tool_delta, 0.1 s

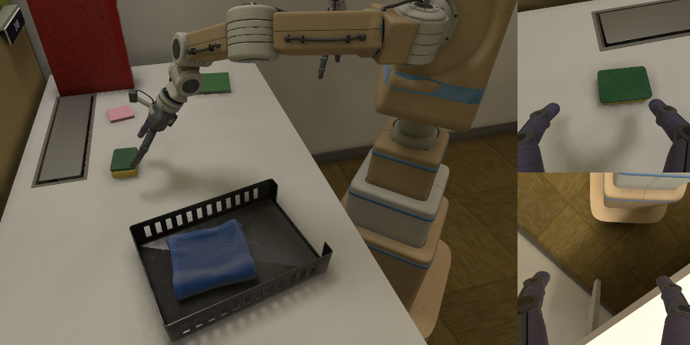R 239 553 1231, 0 100 0, -50 0 -87, 126, tips 0 -74 146, 0 74 147. L -306 582 804, -60 80 -6, -10 0 100, 110, tips 0 64 146, 0 -63 147. Camera 672, 0 64 77, 100 0 0

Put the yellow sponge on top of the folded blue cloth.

R500500500500500500500i500500500 L502527512497507502506t500503500i500497500
